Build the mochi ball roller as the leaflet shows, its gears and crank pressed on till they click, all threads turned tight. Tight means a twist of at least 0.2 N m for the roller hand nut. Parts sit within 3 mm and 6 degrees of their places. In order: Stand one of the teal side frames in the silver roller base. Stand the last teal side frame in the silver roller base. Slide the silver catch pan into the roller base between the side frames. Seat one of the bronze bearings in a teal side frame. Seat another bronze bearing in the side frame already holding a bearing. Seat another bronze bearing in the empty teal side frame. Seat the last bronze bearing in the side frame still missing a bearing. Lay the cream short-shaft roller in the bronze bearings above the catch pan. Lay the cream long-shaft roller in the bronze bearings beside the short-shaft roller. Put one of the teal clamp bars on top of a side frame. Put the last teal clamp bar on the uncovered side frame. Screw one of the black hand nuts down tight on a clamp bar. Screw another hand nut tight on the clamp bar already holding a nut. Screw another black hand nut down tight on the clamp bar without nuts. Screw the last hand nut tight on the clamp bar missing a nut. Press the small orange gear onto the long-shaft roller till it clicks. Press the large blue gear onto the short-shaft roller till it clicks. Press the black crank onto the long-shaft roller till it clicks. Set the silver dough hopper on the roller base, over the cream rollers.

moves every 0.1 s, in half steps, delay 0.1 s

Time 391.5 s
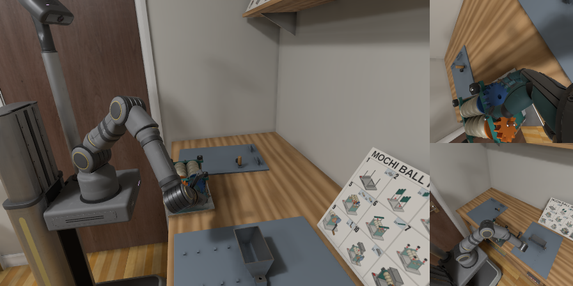C521 R479614443483500599551585509049t513509605i519569605m506571605e432542438

R500500507
R499498505t500531493
R500498507
R500500507
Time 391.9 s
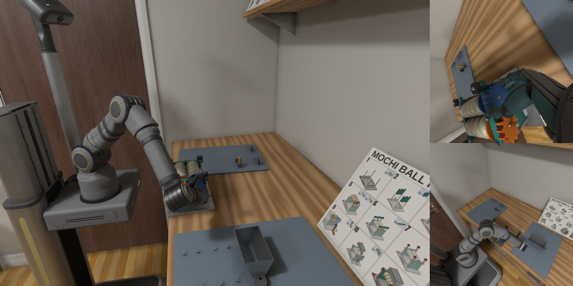C521 R479614444483500599551585509049t512509605i519569605m506571605e432542439

R498500508
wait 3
R499498503
R500498500t503531493i502486499
R501500497
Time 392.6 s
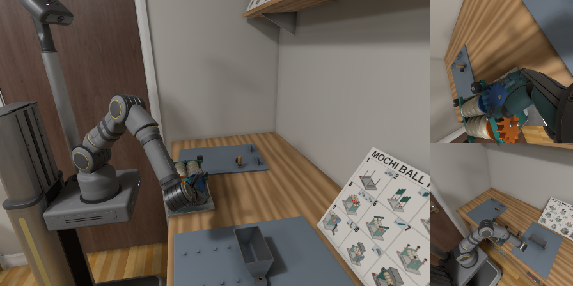C521 R479614444483500599551585509049t511509605i519569605m506572605e432542439

R501500495
R502500492
R503498489
hold
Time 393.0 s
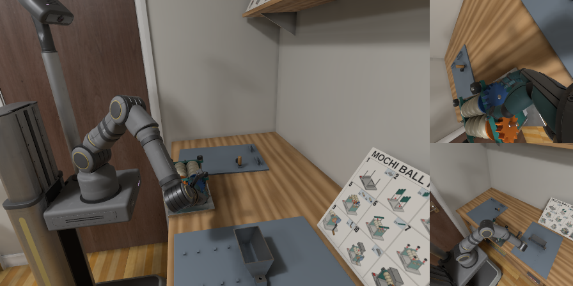C521 R479614443483500598551585509049t512509605i520570606m506572605e432542438

hold
hold
R501500497
hold
R501500497
hold
R500500500
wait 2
Rt504530493m497483496
Rt502522496i500490499m498488498
